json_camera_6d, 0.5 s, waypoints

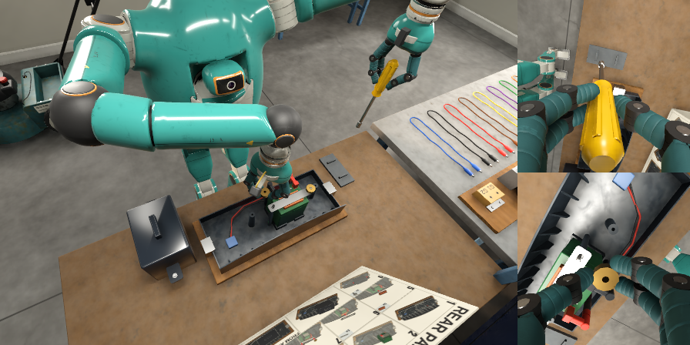R 16 49 633, -9 54 83, -90 -40 16, 15, tips 0 -17 145, 12 14 146, -12 17 146. L 308 -225 628, -6 55 83, 61 68 -40, 13, tips 0 16 145, 12 -12 145, -12 -16 146. Base. Camera 742, 6 -55 -83
{"right": {"position": [0.016, 0.049, 0.633], "rotation": [-0.419, 0.740, -0.526, -0.903, -0.398, 0.160], "gripper": 0.015, "thumb": [0.000, -0.017, 0.145], "index": [0.012, 0.014, 0.146], "middle": [-0.012, 0.017, 0.146]}, "left": {"position": [0.308, -0.225, 0.628], "rotation": [0.789, -0.484, 0.380, 0.612, 0.680, -0.403], "gripper": 0.013, "thumb": [0.000, 0.016, 0.145], "index": [0.012, -0.012, 0.145], "middle": [-0.012, -0.016, 0.146]}, "base": [0.000, 0.000, 0.000]}

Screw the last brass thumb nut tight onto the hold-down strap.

{"right": {"position": [0.045, 0.060, 0.629], "rotation": [-0.094, 0.825, -0.557, -0.992, -0.126, -0.018], "gripper": 0.001, "thumb": [0.000, -0.012, 0.143], "index": [0.012, 0.009, 0.145], "middle": [-0.012, 0.011, 0.144]}, "left": {"position": [0.308, -0.225, 0.627], "rotation": [0.789, -0.483, 0.381, 0.612, 0.679, -0.405], "gripper": 0.000, "thumb": [0.000, -0.004, 0.136], "index": [0.012, -0.001, 0.140], "middle": [-0.012, 0.004, 0.137]}, "base": [0.000, 0.000, 0.000]}
